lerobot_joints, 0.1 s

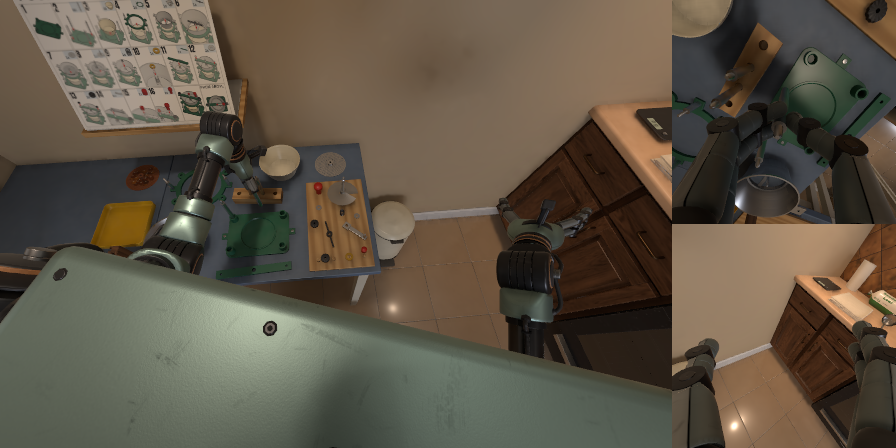R joints -18 12 128 -32 -52 110, 504 -371 332, 83 -44 -33, -30 -87 39, 126, tips 0 -75 146, 12 74 147, -12 74 147. L joints 18 21 86 21 -103 45, 507 375 176, 1 1 -100, -69 -73 -1, 1, tips 0 10 144, 12 -5 145, -12 -11 146. Torso joints 892. Base. Head 13 63. Camera 115 15 833, 44 10 -89, 23 -97 0
{"right_j1.pos": -18.1, "right_j2.pos": 12.2, "right_j3.pos": 128.4, "right_j4.pos": -31.8, "right_j5.pos": -52.3, "right_j6.pos": 109.7, "right_grip.pos": 100, "right_thumb_x.pos": 0.0, "right_thumb_y.pos": -74.9, "right_thumb_z.pos": 145.6, "right_index_x.pos": 11.5, "right_index_y.pos": 73.7, "right_index_z.pos": 146.7, "right_middle_x.pos": -11.5, "right_middle_y.pos": 73.7, "right_middle_z.pos": 146.7, "left_j1.pos": 17.5, "left_j2.pos": 21.3, "left_j3.pos": 85.7, "left_j4.pos": 20.5, "left_j5.pos": -102.7, "left_j6.pos": 45.1, "left_grip.pos": 1, "left_thumb_x.pos": 0.0, "left_thumb_y.pos": 9.7, "left_thumb_z.pos": 144.3, "left_index_x.pos": 11.5, "left_index_y.pos": -5.2, "left_index_z.pos": 145.5, "left_middle_x.pos": -11.5, "left_middle_y.pos": -11.0, "left_middle_z.pos": 146.3, "t1.pos": 891.5, "forward.pos": 0.0, "left.pos": 0.0, "turn_left.pos": 0.0, "pan.pos": 13.1, "tilt.pos": 62.9}

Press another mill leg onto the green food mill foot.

{"right_j1.pos": -18.0, "right_j2.pos": 12.2, "right_j3.pos": 128.2, "right_j4.pos": -31.7, "right_j5.pos": -52.3, "right_j6.pos": 109.6, "right_grip.pos": 100, "right_thumb_x.pos": 0.0, "right_thumb_y.pos": -74.9, "right_thumb_z.pos": 145.6, "right_index_x.pos": 11.5, "right_index_y.pos": 73.6, "right_index_z.pos": 146.8, "right_middle_x.pos": -11.5, "right_middle_y.pos": 73.6, "right_middle_z.pos": 146.8, "left_j1.pos": 7.9, "left_j2.pos": 29.0, "left_j3.pos": 96.2, "left_j4.pos": 29.4, "left_j5.pos": -102.9, "left_j6.pos": 49.8, "left_grip.pos": 0, "left_thumb_x.pos": 0.0, "left_thumb_y.pos": 1.1, "left_thumb_z.pos": 140.1, "left_index_x.pos": 11.5, "left_index_y.pos": -1.7, "left_index_z.pos": 143.8, "left_middle_x.pos": -11.5, "left_middle_y.pos": -1.1, "left_middle_z.pos": 142.4, "t1.pos": 891.6, "forward.pos": 0.0, "left.pos": 0.0, "turn_left.pos": 0.0, "pan.pos": 13.1, "tilt.pos": 62.9}
